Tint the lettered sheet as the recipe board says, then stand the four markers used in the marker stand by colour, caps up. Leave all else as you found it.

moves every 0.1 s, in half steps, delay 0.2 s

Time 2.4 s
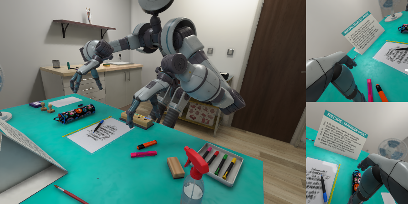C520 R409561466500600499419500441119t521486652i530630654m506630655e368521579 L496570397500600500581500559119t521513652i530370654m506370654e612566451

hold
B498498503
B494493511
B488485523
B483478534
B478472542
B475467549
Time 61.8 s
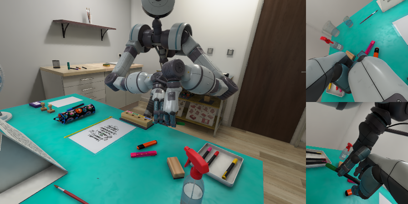C520 R512584424499592460486461409031t522533653i534585655m509584655e427568543 L528585422522592531513465593007t521457653i534429654m509429654e616555484

R444502507e457494520
R454500505e463492515
R472498504e477496510
Re491500506
hold
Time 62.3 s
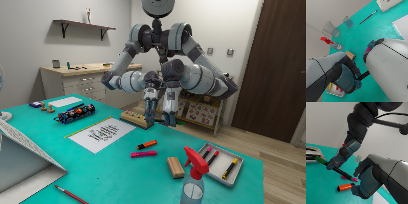C520 R501584426498592461486461409030t522533653i534583654m509584655e419567547 L528585422523592531513466593007t521457653i533429655m509429654e616555484

hold
R500502500
R494502501 L500502500500502500500
R486500502 L502506501498504503500
R468500506496502502500 L505514504494508505500
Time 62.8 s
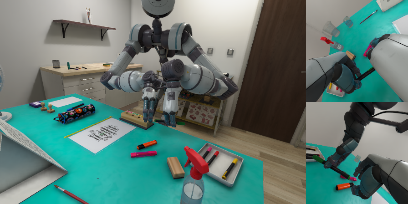C520 R500584426498592461486461409030t522533653i534583654m509584655e418567547 L528585422523592531513466593007t521457653i533429655m509429654e616555484

R449500511490502503500e460500530 L510524507491514508500
R426500514488500503500 L511534511487518513500
R411498515488500503500 L513540513485522516500
R401500517486500505500e431496563 L515542514482526517500
R398502518486500505500e430492565 L515544514481526518500
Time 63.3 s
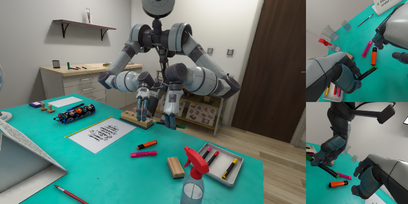C520 R485584429496589454486454412030t522533653i534583654m509584655e407568557 L530592423518596520528476593007t521457653i533429655m509429654e627554492

R404500517486502505500e439492564 L516546512483526519500
R418502515488502503500e452496556 L516546512484526518500
R439500511490500503500 L513544510485522513500
R460502507495500504500 L510542507488516509500
R478500503 L506536505491510506500
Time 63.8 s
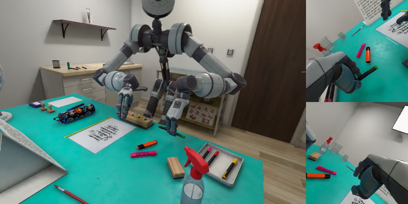C520 R463584432493583445488444418030t522533653i534583654m509584655e393566572 L533602426507600503550494587007t521457653i533429655m509429654e642550507

L503528502494504501500
L502520501
L500512500498500499500
L500508500
hold
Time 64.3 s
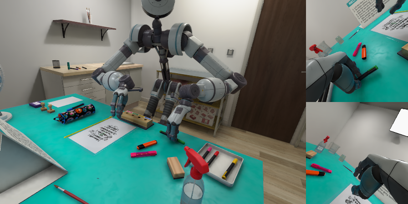C520 R459584433492582443488443419030t522533653i534583654m509584655e391566574 L534609426504600497555500584007t521457653i533429655m509429654e643551511

hold
Lt501488496i499507497m500503499
Lt500496499i500502499m500501500
Lt500501500i500499500m500499500
hold
Li500499500m500499500
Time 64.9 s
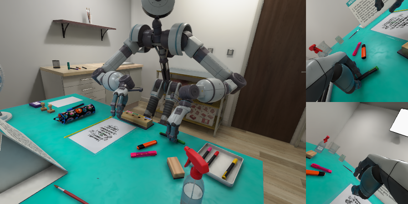C520 R459584433492582443488443419030t522533653i534583654m509584655e391566574 L534610426504600497555500584009t521458653i534429654m509429654e643552511

Lt501500500i500498500m500499500
Lt500502500i500496500m500497500
Lt500507500i500490500m500492500
Lt500508500i500488500m500492500
Li500489500
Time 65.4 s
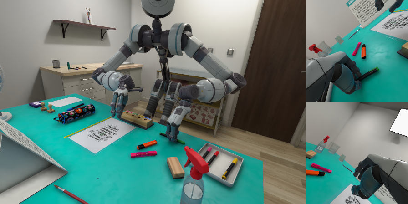C520 R459584433492582443488443419030t522533653i534583654m509584655e391566574 L534610426504600497555500584014t521460653i533426654m509426654e643552511

Lt500502500
Lt500499500
hold
Lt500497500i500497500
Lt501492498i500501500m500503499
Lt501487497i500505499m500505498
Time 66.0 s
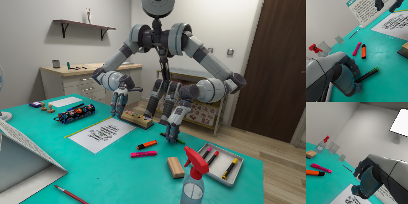C520 R459584433492582443488443419030t522533653i534583654m509584655e391566574 L534610426504600497555500584029t521466653i533414654m509419654e643552511

Lt501486496i499507499m500506498
Li499506499
Lt499511503i500501501m500495502
Lt499516504
Li501499501
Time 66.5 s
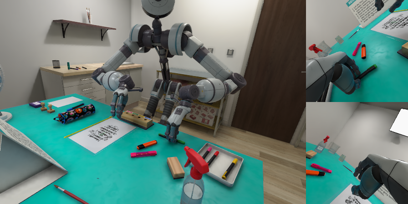C520 R459584433492582443488443419030t522533653i534583654m509584655e391566574 L534610426504600497555500584009t522452650i533420653m509424652e643552511

L500494500t500505501
L500486500t500501500
L500468500502500501500t500499500
L500452500502500504500
L501446498504500505500
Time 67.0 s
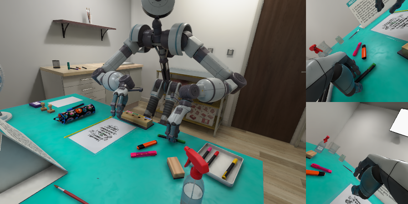C520 R459584433492582443488443419030t522533653i534583654m509584655e391566574 L534607427504600497555500584027t521466653i534419654m509419654e644550511

L500454500505500506500
L500472500
hold
hold
L501500498
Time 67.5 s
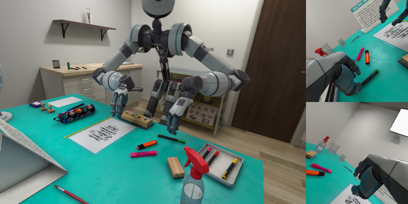C520 R459584433492582443488443419030t522533653i534583654m509584655e391566574 L534598427500600500555500584027t521466653i534419654m509419654e646545509

R500500500
hold
L504496498500498500500t500496500i500503500m500503500
L509488494500494500500t500495500i500504500m500505500
L519480489500488500500i500504500
L530474480500478500500t500494498m500502499
L542474472500470500500t500499500m500501500
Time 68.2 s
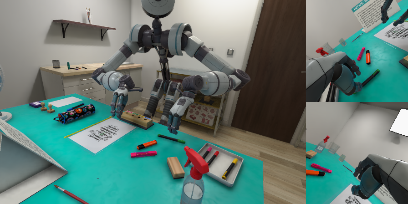C520 R459584433492582443488443419030t522533653i534583654m509584655e391566574 L535596426500600500552500585020t522462654i534422654m509422654e647545509

L551480466500466500500t500495499i500502500m500502500
L557490465500462500500t501489497i499505498m500506498
L558496464498460499500t500502500i500501500m500499500
L558500464498460499500i500499501m500498501e492514507
L556500463498460499500
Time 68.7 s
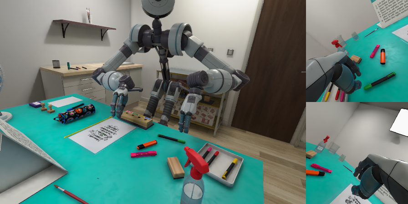C520 R459584433492582443488443419030t522533653i534583654m509584655e391566574 L548591418499600500525500597006t522453651i533426653m509427653e647548512

L558500461498460499500i500499500
L558500464501460498500
L558500464501462498500
L559500462498462499500
L559500462498460499500
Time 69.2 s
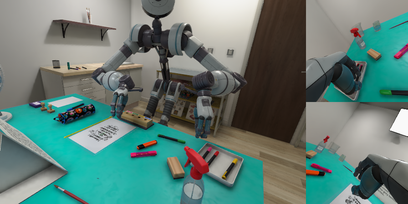C520 R459584433492582443488443419030t522533653i534583654m509584655e391566574 L563591408499600501490499599016t521460653i533424654m509424655e644552513

L556498463500460497500
L556500463500460497500e483506479
L556500463500460497500
L558502464498460499500
L556506463498462499500
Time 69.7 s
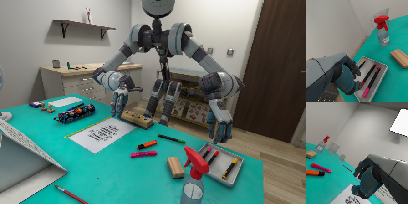C520 R459584433491582443488443419030t522533653i534583654m509584655e391566574 L580591397500600500452500588016t521460653i533424654m509424655e639555509

L555514464500464497500
L549520469500468497500
L537524475500474500500
L525522484500482500500
L513514490498490499500
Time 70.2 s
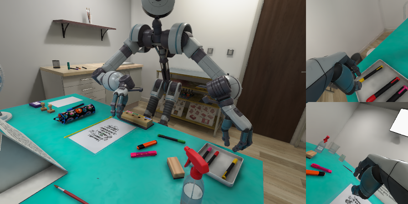C520 R459584433491582443488443419030t522533653i534583654m509584655e391566574 L592595389500600500429500571016t521460653i533424654m509424655e633558504

hold
hold
hold
L493508492500502500500e499494492
L486516482500504500500
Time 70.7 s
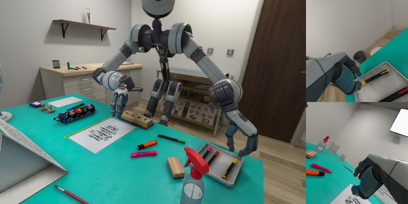C520 R459584433492582443488443419030t522533653i534583654m509584655e391566574 L594597387500600500425500566016t521460653i533424654m509424655e631559504

L480526470500506500500
L474536465500506500500
L478536473500506500500
L485532486
L491524498
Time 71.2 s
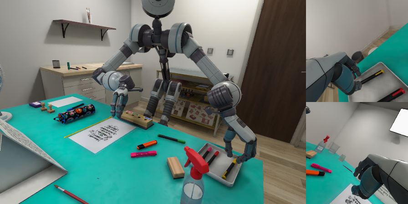C520 R459584433491582443488443419030t522533653i534583654m509584655e391566574 L589603381500600500427500569016t521460653i533424654m509424655e626560499

L492518504
L491512508
L491510508
L494510505
L498510503
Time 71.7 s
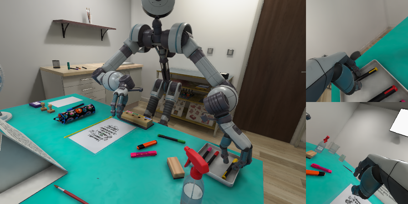C520 R459584433492582443488443419030t522533653i534583654m509584655e391565574 L587608381500600500428500570016t521460653i533424654m509424654e625563500

L500512500
hold
L500512500
hold
Lm501499500
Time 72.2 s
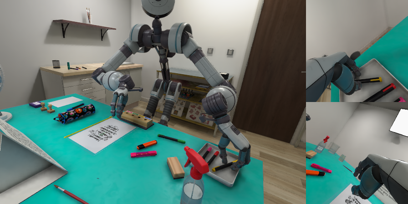C520 R459584433492582443488443419030t522533653i534583654m509584655e391566574 L587609381501600499428501570016t521461653i533424654m509424654e625563500

L500512500
Li500501500m500501500
L500510500t500501500i500504500m500503500
L500508500m500503501
Li500504500m500504500
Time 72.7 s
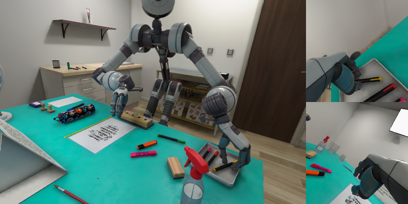C520 R459584433492582443488443419030t522533653i534583654m509584655e391566574 L587609381501600499428501570015t521461653i533425654m509425654e625563500

L499506502i500505500m500504500
Lm500505500
L500502500i500505500m500499500
L500500500m500499500
L500496500t500496499i500501499m500501499
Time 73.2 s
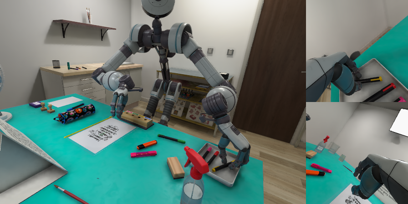C520 R459584433492582443488443419030t522533653i534583654m509584655e391566574 L587609381500600500428500570011t521462653i534432655m509430654e625563500

R506500499 L500488500t501494499i499500499m500503499
R512500497 L500478500500502500500t500494499i500500499m499504499
R531500496 L495464504t500495499i500501499
R550500493e531514476 L490448507502504501500t499502501i501498501m500499501e514480491
R576500490e546518462 L480434513503510502500t500500501i500501501m501502501
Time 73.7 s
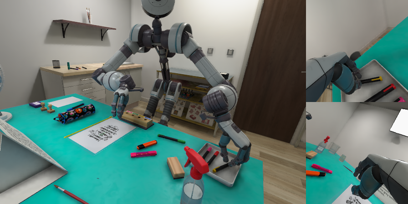C520 R462584432492582443488443419030t522533653i534583654m509584655e393567572 L586604382500600500429500570002t522456652i533434653m509432653e625562500

R594500486e561522453 L473430519505514504500t500499501
R605500487e570524451 L458442528506520505500t500496500i500503500m500504500
R604500486e574522453 L445456536509526504500t500496500
R573500490e553514467 L454476530509522504500t500496500
R531500496498500499500e523506487 L478492516t500497500
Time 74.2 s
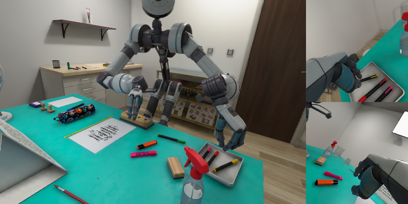C520 R485584429492582444488443419030t522533653i534583654m509584655e409572561 L577589388498600504440496580000t522454653i534435654m509435654e630556498

L495502504t500496500
R497500500 Lt499500500
Lt500498499i499502499m500502499
Lt501494498i499504499m500504499
L506500499t501495498i499502499m500502499
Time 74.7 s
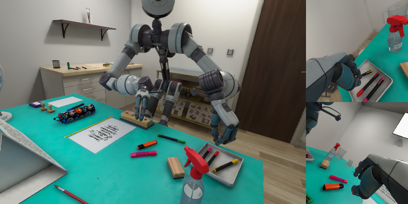C520 R489584428492582443488442419030t522533653i534583654m509584655e412573559 L574588390497600506444493583000t521451653i534436654m509436654e630556498

L514502498498500499500t500501499i500497500m500496500
L531508496497502498500t500507501i501490501m500490501
L552516494494502498500t500510501i501487501m500488501
L566524493492502497500i500491500
L568532494492502497500
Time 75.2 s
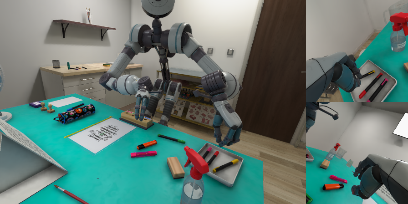C520 R489584428492582443488442419030t522533653i534583654m509584655e412573559 L580590389498600504445495583007t522456653i534428655m509428654e633555501

L555532494494502498500i500499500
L535528497497500498500
L520518497
L507508498498500499500
hold
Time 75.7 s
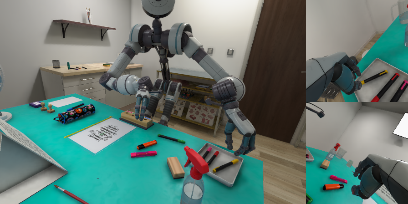C520 R489584428492582443488442419030t522533653i534583654m509584655e412573559 L593597388500600501445499584016t522460653i534424655m509424655e638555508

L499500502
hold
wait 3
R499500502
hold
hold
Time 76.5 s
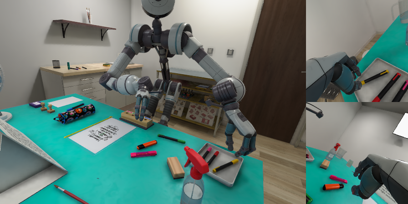C520 R489584428492582443488442419030t522533653i534583654m509584655e412573559 L593597387500600500445500584016t522460653i534424655m509424655e638556508

hold
L490508493500504500500
L481520485500508500500
L471532478500512500500e488504486
L470542477500514500500e485506486
L479540481e486508492
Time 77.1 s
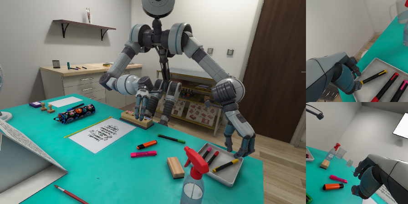C520 R489584429492582443488442419030t522533653i534583654m509584655e412573559 L589601385500600500450500586016t522460653i534424655m509424655e636556506

L490534493499504502500
L498526499
L500522500
L500514500
L499512502
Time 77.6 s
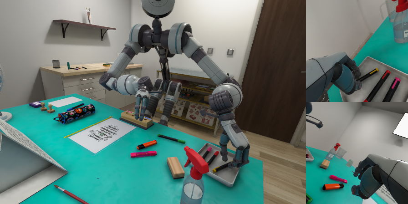C520 R489584429492582443488442419030t522533653i534583654m509584655e412573559 L586608382500600500454500589016t522460653i534424655m509424655e634558506

R501500498
R501500498 Lm500498501
hold
hold
Lm500498500
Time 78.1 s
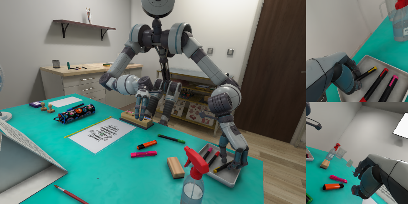C520 R489584429492582443488442419030t522533653i534583654m509584655e412573559 L586610383500600500454500589015t522460653i534424655m509425654e633559506

hold
L501504498
Lt500502501
L500506500
L500508500m500498501
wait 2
Lt500498500i500503500m500502500
L500506500t500496500i500505500m500505500
Li500505500
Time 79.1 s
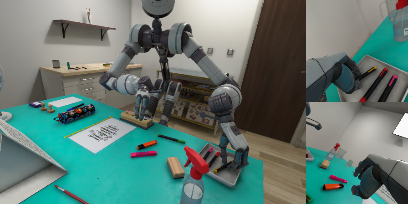C520 R489584429492582443488442419030t522533653i534583654m509584655e412573559 L586610383499600500454500589015t521459653i534424655m509424654e633559506

L501504498t500498500i500505500m500505500
Lt500498499i499501499m500501499
Lt501494498i499502499m500502499
L500502500t501489497i499503498m500502498
R501500498 L500496500t501489497m499503499
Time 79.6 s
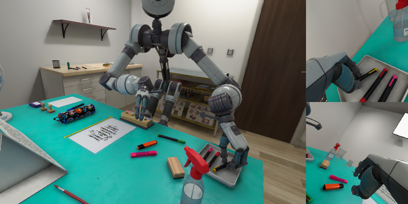C520 R489584429492582443488442419030t522533653i534583654m509584655e412573559 L586610382499600500454500589010t521458653i533428655m509428654e633559506

R508500499 L500488500m499504498
R517500498 L500476500i499505499
R530502497 L495460504501502498500
R538502496 L490446507503504500500
R535500497e525502481 L480432513503506502500
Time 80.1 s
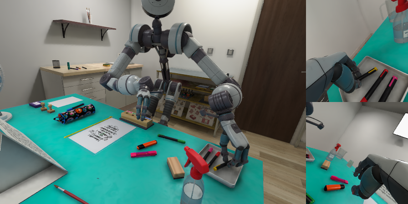C520 R494584428492582443488442419030t522533653i534583654m509584655e415574558 L585604383500600500455500589008t521456653i533428655m509428654e634557505

R527500498 L470428520505510504500
R514500498 L454436530508514503500
L437452540510518503500e505480484
L424470547513522503500
L416484554516526505500
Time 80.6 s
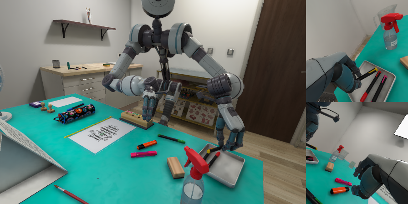C520 R498584427492582443488442419030t522533653i534583654m509584655e419574555 L576589390498600505464495593008t521456653i533428655m509428654e637552502

L411494558518528506500
L409494556516528505500
L408496558518528503500
L407496560519528502500
L408494558517528501500
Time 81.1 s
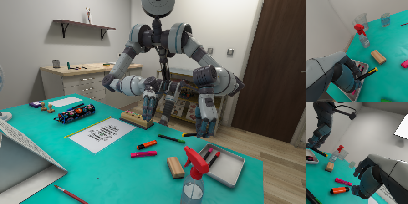C520 R498584427492582443488442419030t522533653i534583654m509584655e419574555 L553586405498598519487481597008t521456653i533428655m509428654e633553498

L409494556516528502500
L418496551516524502500
L429498544514520501500
L450498530509514502500
L468500519506510502500
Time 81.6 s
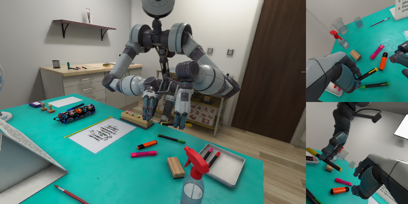C520 R498584427492582443488442419030t522533653i534583654m509584655e419574555 L532584420504595531509468594008t521456653i533428655m509428654e623556491

hold
L498500503
hold
hold
R503500500506500499500m500498500
R507500498510500497500t500503501i500497501m500496500
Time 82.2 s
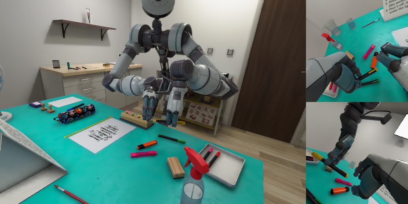C520 R498584427492582443488442419030t522533653i534583654m509584655e419574555 L528584422505594533514466593008t521456653i533428655m509428654e621557490

R513500493516500495500t500502500i500499500m500498499
R520502490522498494500t499500500m500499500
R526500489523498493500t500502500i500498500m500499500
R530498490520498493500t500503500i500497500m500498500e523484467 Lt500492498
R533498493t500501500i500499500m500499500e525488471
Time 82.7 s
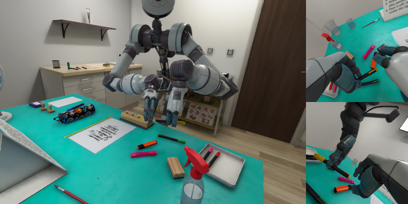C520 R502584426496589454487454412027t521534653i534582654m509581654e423572549 L528584422505594534514466593008t521456653i533428655m509428654e620557490

R535496494504500498500t500501500
R534500496
R531498496
R522500497i500499500
R514500498
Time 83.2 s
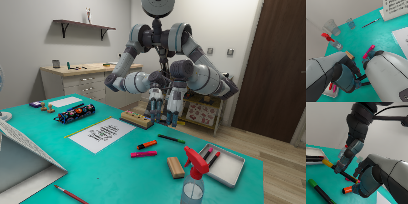C520 R511584425499592461486461409023t522536653i534580655m509580654e429571544 L528584422505594534514466593008t521456653i533428655m509428654e620557490

R506500499
hold
R500500500
hold
Rt500502500i500499500m500498500
Rt500505500i500495500m500495500
hold
Rt500505500i500495500m500495500
